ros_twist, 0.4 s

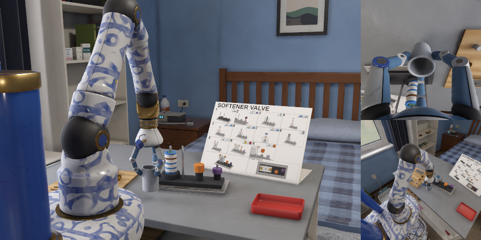R 442 48 102, 1 0 -100, 34 94 0, 50, tips 0 -31 146, 29 17 146, -30 17 146. Base. Camera -644 -573 510, 89 42 -19, 42 -91 -2

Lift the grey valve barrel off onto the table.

twist: {linear: {x: -0.011, y: 0.000, z: -0.074}, angular: {x: 0.00, y: 0.00, z: 0.00}}
gripper: {position: 0.035}
thumb: {thumb_x: 0.000, thumb_y: 0.000, thumb_z: 0.000}
index: {index_x: 0.000, index_y: 0.000, index_z: 0.000}
middle: {middle_x: 0.000, middle_y: 0.000, middle_z: 0.000}
cmd_vel: {linear: {x: 0.000, y: 0.000}, angular: {z: 0.000}}
